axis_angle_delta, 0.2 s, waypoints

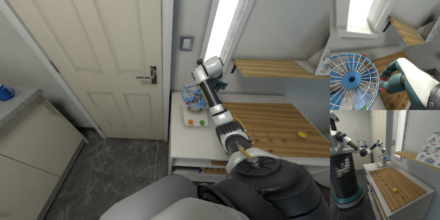R 455 -565 244, 0 0 -100, 9 -100 0, 6, tips 15 36 124, 24 56 125, 6 56 125, -10 42 56, -22 42 51. Base. Head -26 47. Camera 71 -41 705, 60 -30 -74, -44 -90 0

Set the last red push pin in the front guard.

position: 0.1 0.0 0.0; rotation: -0.16 -0.93 0.33 0.1; gripper: 0.0; thumb: 0.1 0.8 -0.2; index: 0.0 -0.4 -0.1; middle: 0.0 -0.3 -0.1; ring: 0.0 0.0 0.0; little: 0.1 0.0 0.1
base: -0.1 -0.3 1.7
